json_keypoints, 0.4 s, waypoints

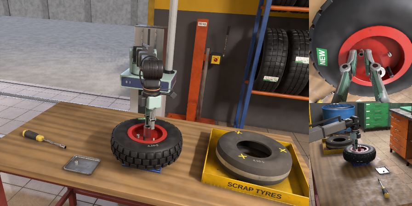R 794 241 136, 0 0 -100, 77 63 0, 14. Base. Camera 1614 427 586, -90 -19 -39, -23 97 5
{"arm": {"points": [794.1, 241.5, 255.9, 780.5, 230.5, 135.9, 807.0, 252.2, 135.8]}, "base": [0.0, 0.0, 0.000]}

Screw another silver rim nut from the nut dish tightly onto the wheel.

{"arm": {"points": [795.3, 241.7, 247.7, 786.6, 227.2, 127.6, 804.1, 256.6, 127.7]}}
